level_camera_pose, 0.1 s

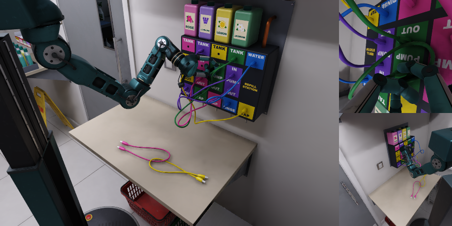R 181 431 929, 93 35 7, 7 -37 93, 22, tips 0 29 106, 11 6 148, -14 8 150. Base. Camera 1713, -1 56 83, 100 2 0
R545608482593535507507463593022t500500500i500500500m500500500 B500500500

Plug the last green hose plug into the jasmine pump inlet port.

R545608483593536506508464593007t500500499i480488486m522487486
